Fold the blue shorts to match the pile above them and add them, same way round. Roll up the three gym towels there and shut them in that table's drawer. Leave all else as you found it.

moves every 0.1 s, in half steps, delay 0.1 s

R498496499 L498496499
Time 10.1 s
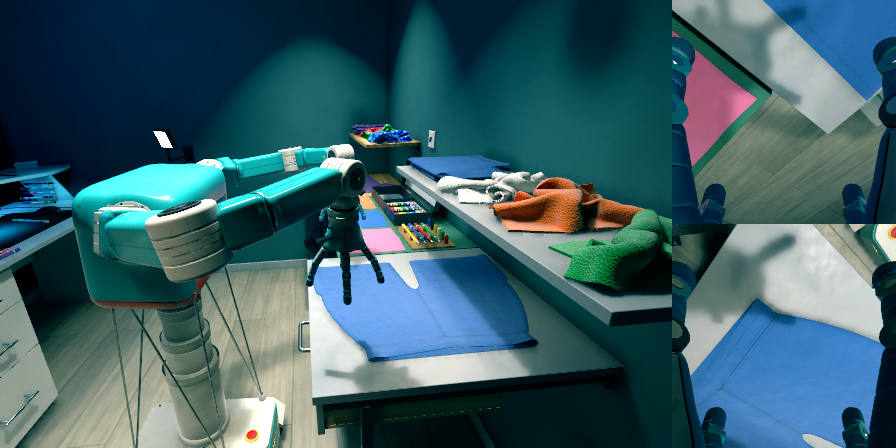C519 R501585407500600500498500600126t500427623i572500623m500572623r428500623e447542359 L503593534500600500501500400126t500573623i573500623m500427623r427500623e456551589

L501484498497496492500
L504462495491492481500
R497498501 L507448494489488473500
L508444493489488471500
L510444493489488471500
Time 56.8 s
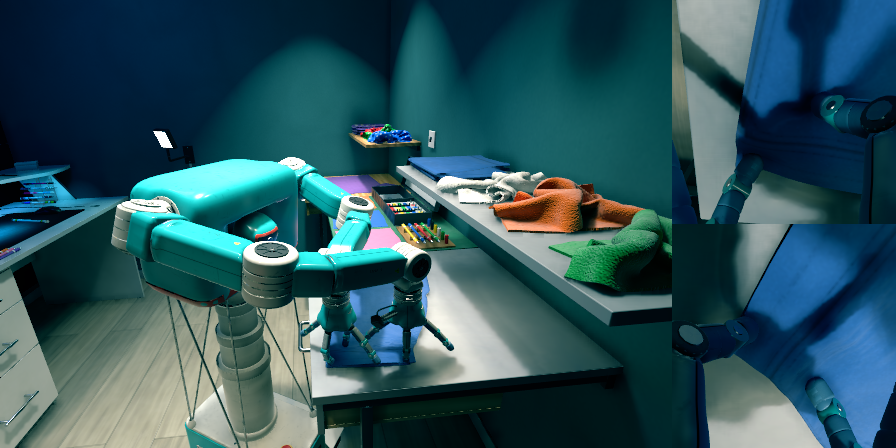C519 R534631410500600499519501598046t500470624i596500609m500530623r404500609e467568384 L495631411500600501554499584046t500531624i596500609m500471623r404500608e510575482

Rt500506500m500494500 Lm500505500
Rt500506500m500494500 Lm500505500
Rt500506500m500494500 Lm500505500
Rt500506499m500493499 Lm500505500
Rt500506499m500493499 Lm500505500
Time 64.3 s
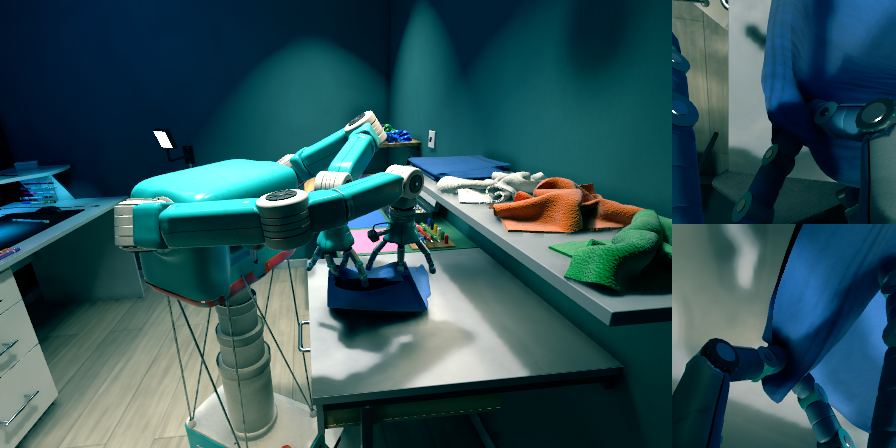C519 R535594438500600500519500598002t500494619i575500622m500509620r425500622e474548399 L496595435500600499554500584002t500525622i581500620m500510618r425500622e519521500

R499470535 L499472535e501470531
R499472535 L499472535e501472531
R500478538 L498476537e502474534
R499484535 L497482534e500478529
R498490519 L498492519e500490515
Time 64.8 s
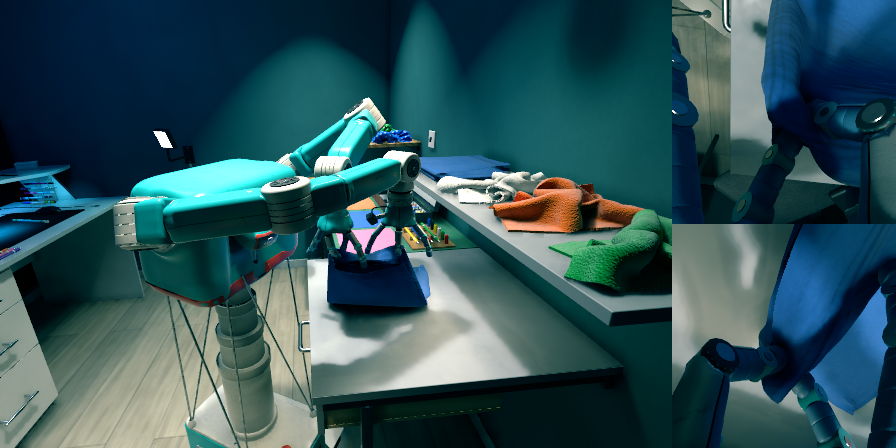C519 R535588448500600500519500598002t500494619i575500622m500509620r425500622e475544408 L496589445500600499554500584002t500525622i581500620m500510618r425500622e519512509

R498494504
hold
L497496501
hold
hold
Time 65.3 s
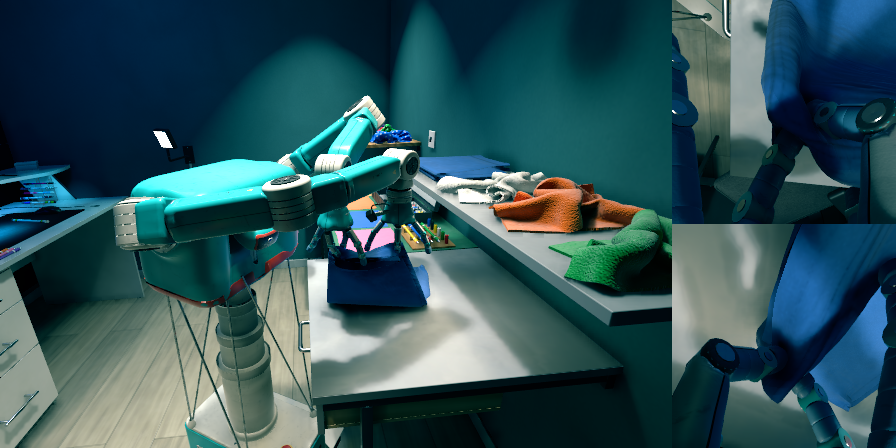C519 R535587449500600500519500598002t500494619i575500622m500509620r425500622e475544410 L496589446500600500555500584002t500525622i581500620m500510618r425500622e519511511

hold
hold
hold
hold
hold
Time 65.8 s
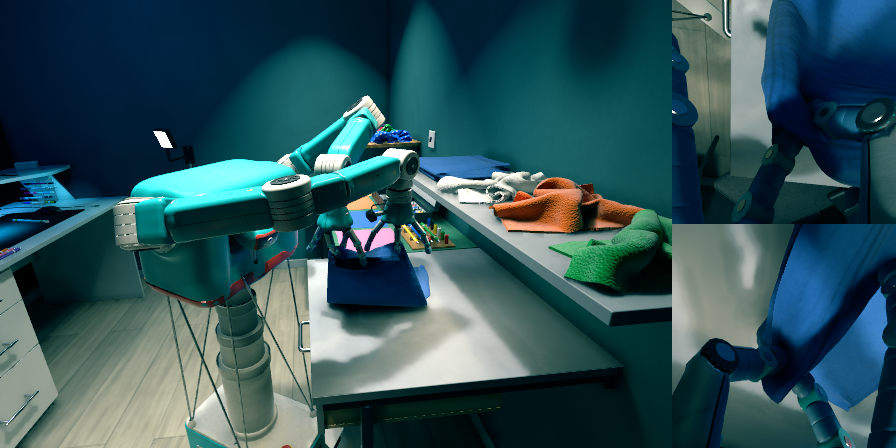C519 R535587449500600500519500598002t500494619i575500622m500509620r425500622e475544410 L496589446500600500555500584002t500525622i581500620m500510618r425500622e519511511

hold
hold
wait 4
R498496499 L498496499 B500500501
R496496498500502500500 L496496498 B500500503
R497498496 B501500506
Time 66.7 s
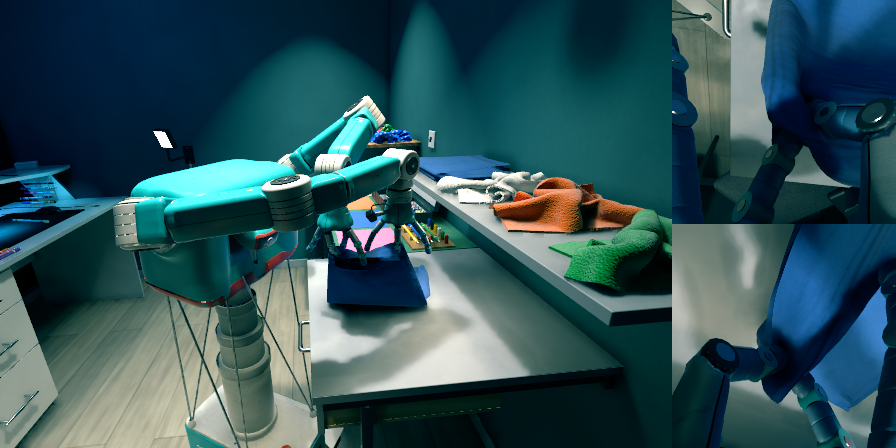C519 R535587449500600500519500598002t500494619i575500622m500509620r425500622e475544410 L496588446500600500555500584002t500525622i581500620m500510618r425500622e519511510

R495498496 L494496499 B501500510
R494496495498502499500 L493496497500502500500 B501500512
R492494494498504499500 L491496496500504500500 B501501514
R493496488500504500500 L490498493500504500500 B502501516
R492498485502504501500 L489498490500504500500 B502502518
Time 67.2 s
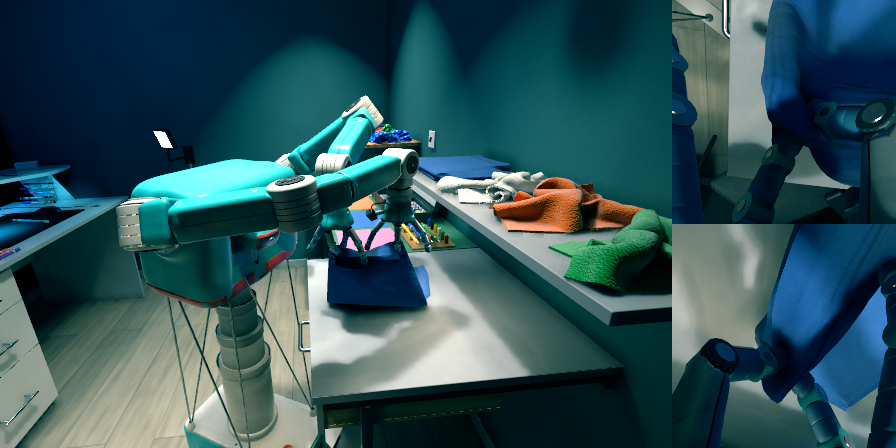C519 R535587451500600500518500598002t500494619i575500622m500509620r425500622e477544408 L496588447500600500553500585002t500525622i582500620m500510618r425500622e518511512

R489498482500506500500 L488498488500506500500 B502503518
R486496478500508500500 L486496487500506500500 B502504519
R488496474500508500500 L486496487500506500500 B502505520
R488496474500508500500 L485498484500508500500 B502505521
R486496474500508500500 L483498483500508500500 B502506522
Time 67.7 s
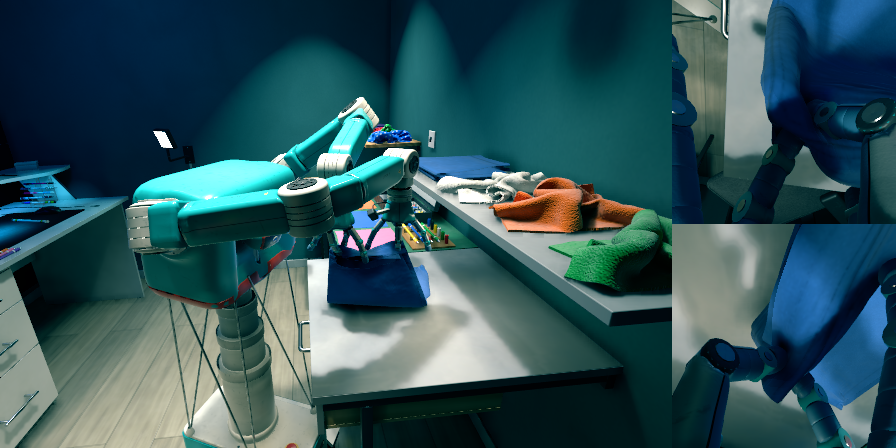C519 R536587453500600500516500599002t500494619i575500622m500509620r425500622e483545404 L497588448500600500551500586002t500525622i582500620m500510618r425500622e515512514

R485498471500508500500 L483496483500508500500 B502507522
R486498469500508500500 L484496482500510500500 B502509521
R487496467500510500500 L482498481500510500500 B502510519
R485496466500510500500 L482498481500510500500 B501511518
R482496467500510500500 L482496481500508500500 B500512518
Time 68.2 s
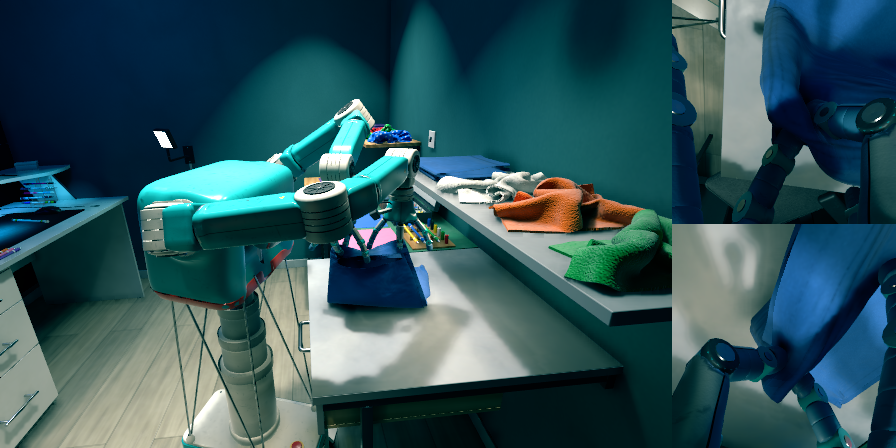C519 R537587453500600500515500599002t500494619i575500622m500509620r425500622e491545398 L498589448500600500551500586002t500525622i582500620m500510618r425500622e512513516

R483496470500508500500e493494468 L482496483500508500500e496502489 B499513520
R487496476500508500500 L484496486498508499500 B499514520
R488496479500508500500 L486498487500508500500 B498514520
R488498479500506500500 L488498488500506500500 B498515517
R489496477500506500500 L486498487500506500500 B498516517
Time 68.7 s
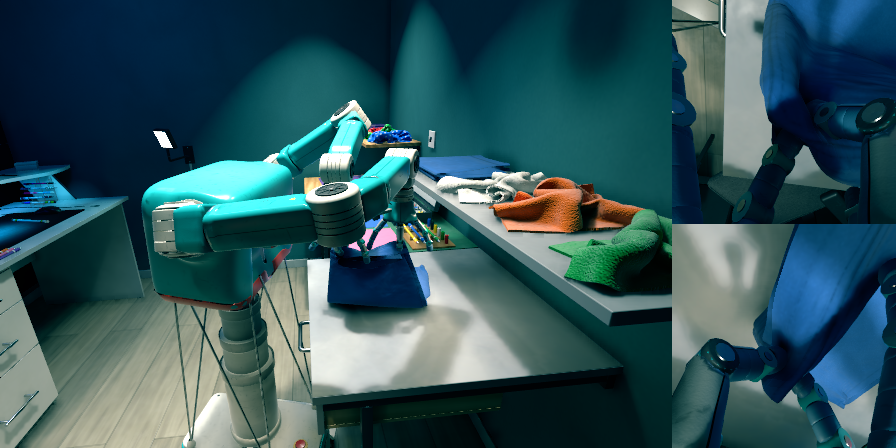C519 R537587452500600500517500599002t500494619i575500622m500509620r425500622e496545393 L498589447500600500552500585002t500525622i582500619m500510618r425500622e510514516

R489496482499506502500 L488496488500506500500 B498517514
R490496480499506502500 L490496489500506500500 B497518511
R491496482500506500500 L489496490500506500500 B497518509
R493496486 L491496491500504500500 B497519508
R495498491500502500500 L494498495500502500500 B496519505
